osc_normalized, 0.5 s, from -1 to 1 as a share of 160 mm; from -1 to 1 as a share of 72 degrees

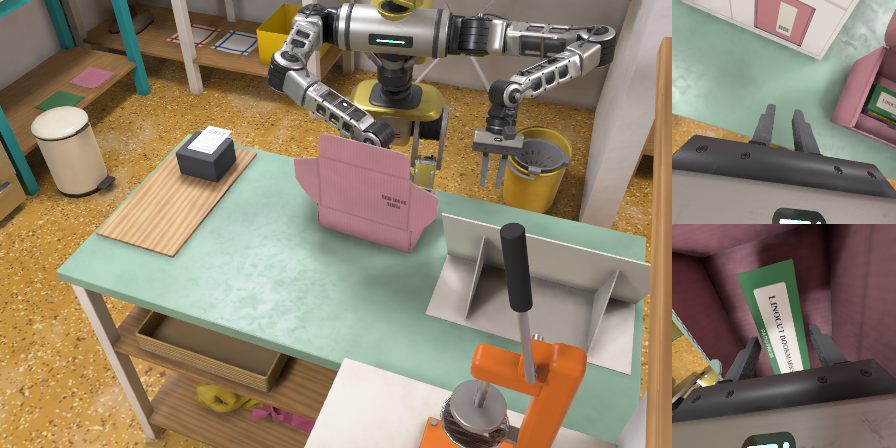R 482 30 48, 0 0 -100, 97 -23 0, 68. L 430 297 125, 44 -2 -90, -3 -100 0, 25. Base. Camera 1598 202 1062, -70 -17 -69, -22 98 -2

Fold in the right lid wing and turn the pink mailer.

[0.001, -0.003, 0.186, 0.000, 0.000, 0.000, -0.29, 0.000, 0.000, 0.000, 0.000, 0.000, 0.000, 0.55, 0.000, 0.000, 0.000]
